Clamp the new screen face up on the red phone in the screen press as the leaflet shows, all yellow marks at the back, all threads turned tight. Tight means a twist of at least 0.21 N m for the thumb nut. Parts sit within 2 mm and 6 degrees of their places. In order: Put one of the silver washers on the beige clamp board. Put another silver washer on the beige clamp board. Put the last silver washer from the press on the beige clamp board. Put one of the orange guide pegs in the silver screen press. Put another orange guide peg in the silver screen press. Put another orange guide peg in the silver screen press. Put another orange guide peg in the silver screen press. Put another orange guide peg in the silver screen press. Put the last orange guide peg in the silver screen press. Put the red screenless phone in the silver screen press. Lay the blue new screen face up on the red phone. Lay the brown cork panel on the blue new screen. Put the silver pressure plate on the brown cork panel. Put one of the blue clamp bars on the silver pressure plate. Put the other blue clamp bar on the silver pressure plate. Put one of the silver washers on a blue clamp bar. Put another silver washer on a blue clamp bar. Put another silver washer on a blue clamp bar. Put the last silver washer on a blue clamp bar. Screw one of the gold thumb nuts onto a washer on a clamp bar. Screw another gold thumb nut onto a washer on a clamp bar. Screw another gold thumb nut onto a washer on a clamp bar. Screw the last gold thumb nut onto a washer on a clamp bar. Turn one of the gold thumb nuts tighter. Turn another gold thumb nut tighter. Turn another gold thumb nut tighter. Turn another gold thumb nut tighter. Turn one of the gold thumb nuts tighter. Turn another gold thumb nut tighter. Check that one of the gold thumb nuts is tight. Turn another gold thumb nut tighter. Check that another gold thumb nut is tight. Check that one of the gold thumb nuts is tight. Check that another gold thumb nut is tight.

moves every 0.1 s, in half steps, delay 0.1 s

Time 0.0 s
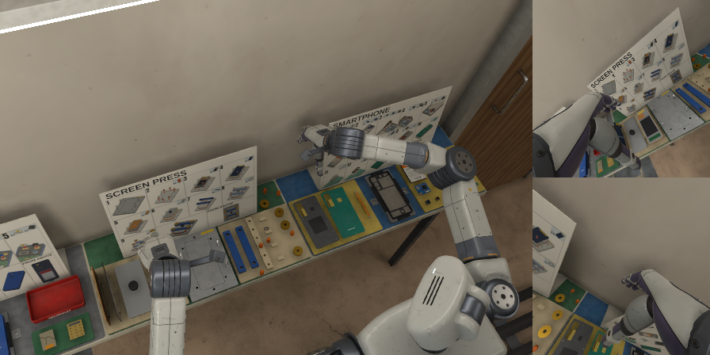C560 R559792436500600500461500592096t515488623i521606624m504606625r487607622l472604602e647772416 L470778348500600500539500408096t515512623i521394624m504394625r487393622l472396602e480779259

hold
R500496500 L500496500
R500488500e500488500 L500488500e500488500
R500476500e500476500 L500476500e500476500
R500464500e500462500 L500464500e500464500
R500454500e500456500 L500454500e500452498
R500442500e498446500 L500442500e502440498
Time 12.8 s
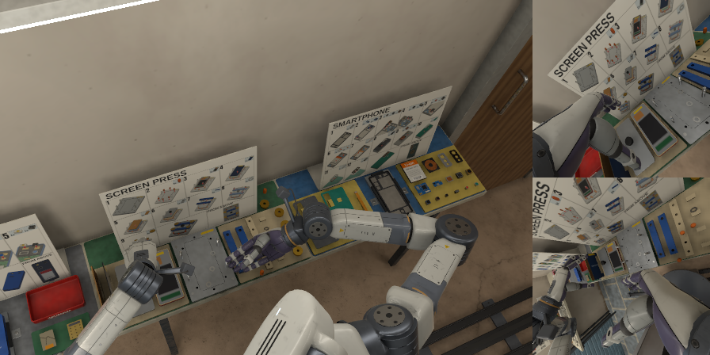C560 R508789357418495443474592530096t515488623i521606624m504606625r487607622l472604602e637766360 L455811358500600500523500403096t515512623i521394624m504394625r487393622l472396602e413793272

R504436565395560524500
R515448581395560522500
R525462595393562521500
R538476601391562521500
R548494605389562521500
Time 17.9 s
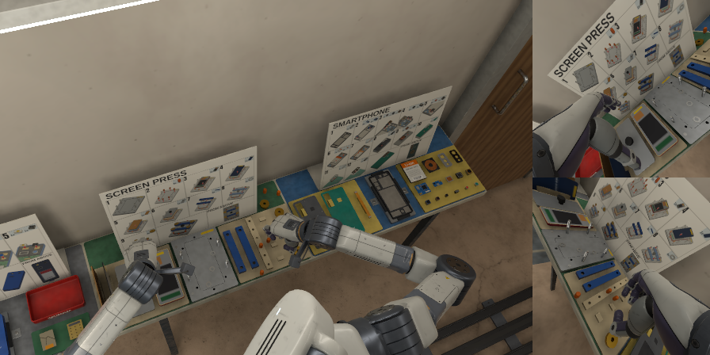C560 R536832384499600501420499560014t517526607i517566608m506544574r490540566l479539560e635790346 L455811358500600500523500403096t515512623i521394624m504394625r487393622l472396602e413793272

R424522480t500501500i500499500m500500499r499500500l500501500
R424524480t501503500m500500501l500500501
R422524479t501504499i500498500m500500501r500500501l500499500
R422524479502500502500t501510496i502491496m500500497r500500497l500500498
R424524480t500501500i500501500m500500501r501500500l501500500
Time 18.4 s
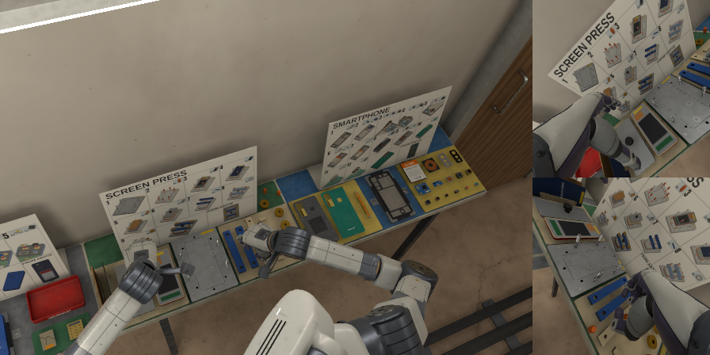C560 R517838379499600501420498560006t518531605i519560606m506543573r490540565l479539559e618803347 L455811358500600500523500403096t515512623i521394624m504394625r487393622l472396602e413793272

R426524480m500500501r500500501l500500501
R424522480
R424522480
R430522481
R442518485
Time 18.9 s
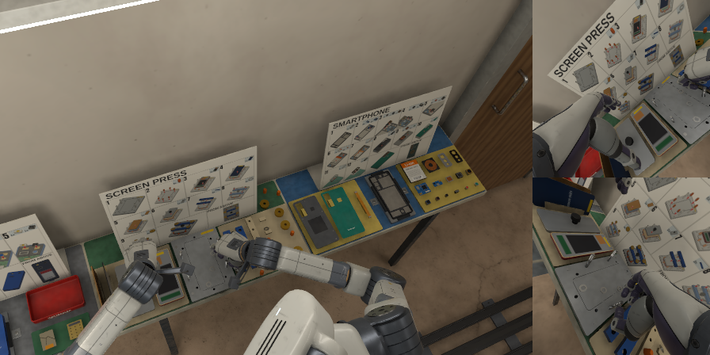C560 R499843374498600501420498560009t518530606i518564607m506543574r490540566l478539560e601811346 L455811358500600500523500403096t515512623i521394624m504394625r487393622l472396602e413793272

R455514489502500502500
R471512493
R483512495
R492510497
R498510500
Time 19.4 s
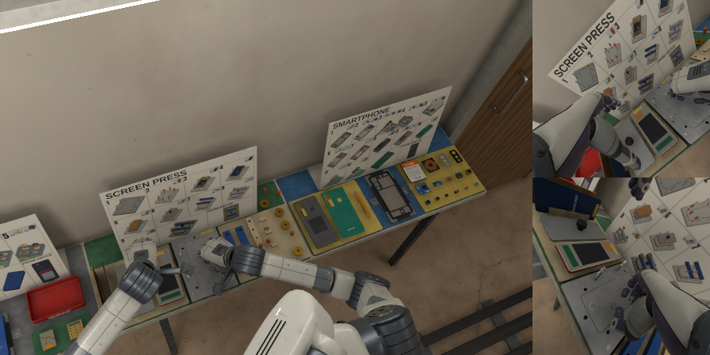C560 R492846373497600502420497560010t518529606i518564607m506543574r490540566l478539560e594813345 L455811358500600500523500403096t515512623i521394624m504394625r487393622l472396602e413793272

hold
R500504500
R500502500
hold
hold
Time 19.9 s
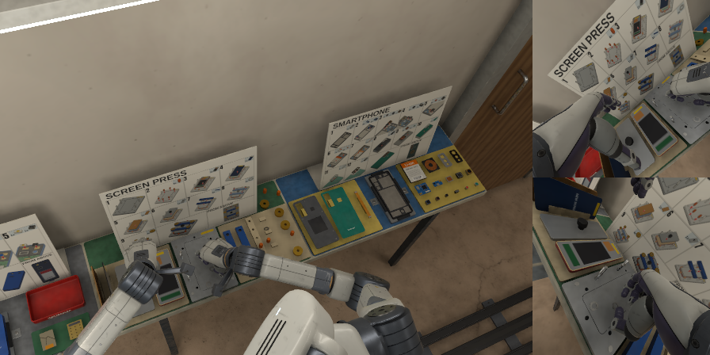C560 R492847373497600502420497560010t518529606i518564607m506543574r490540566l478539560e594813344 L455811358500600500523500403096t515512623i521394624m504394625r487393622l472396602e413793272

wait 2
R500502500
R502506500
R504510499
R504512499
R504512499
R502510500
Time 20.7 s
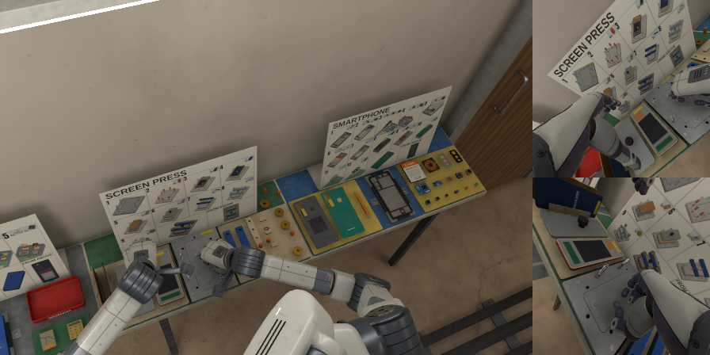C560 R493849373497600502420497560010t518529606i518564607m506543574r490540566l478539560e595813343 L455811358500600500523500403096t515512623i521394624m504394625r487393622l472396602e413793272

R500510500
R498508500
R500508500
R500508500
R500508500
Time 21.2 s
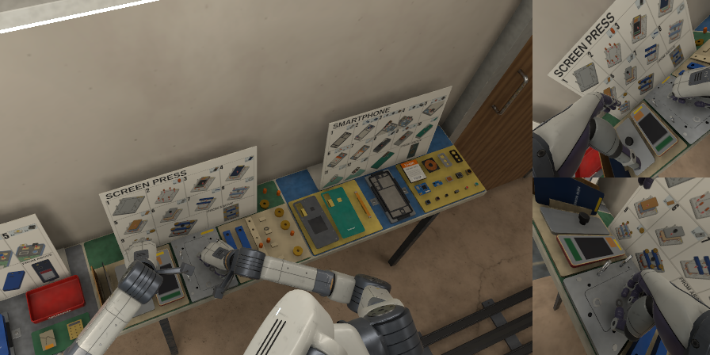C560 R493851373497600502420497560010t518529606i518564607m506543574r490540566l478539560e595814343 L455811358500600500523500403096t515512623i521394624m504394625r487393622l472396602e413793272

R500508500
R500508500
hold
R500500500
hold
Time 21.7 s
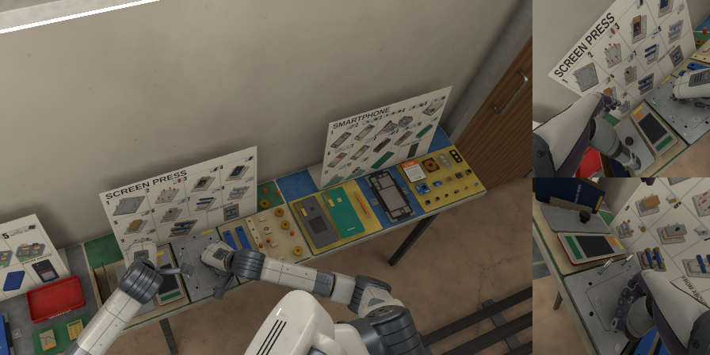C560 R493852372497600502420497560009t517530606i518565607m506543574r490540566l478539560e595814342 L456811358500600500523500403096t515512623i521394624m504394625r487393622l472396602e413793272

hold
hold
Rt500499501
hold
Rt500505500i500496500
hold
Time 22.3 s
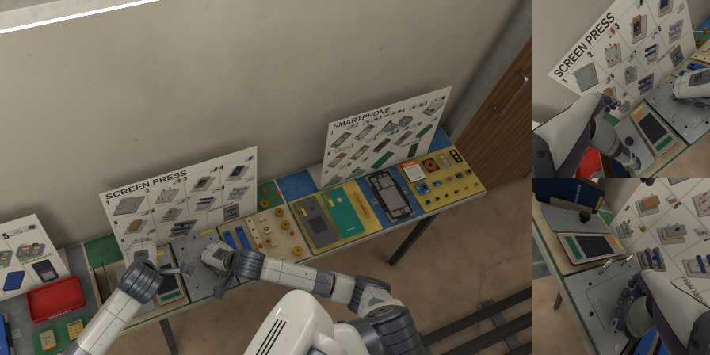C560 R493852372497600502420497560009t517530606i518564608m506543574r490540566l478539560e595814343 L455811358500600500523500403096t515512623i521394624m504394625r487393622l472396602e413793272

Ri500495500
Ri500495500
Rt500501500i501495500
Rt500498499i500499499
Rt500501498i500498498m500500498r500500498l501500498
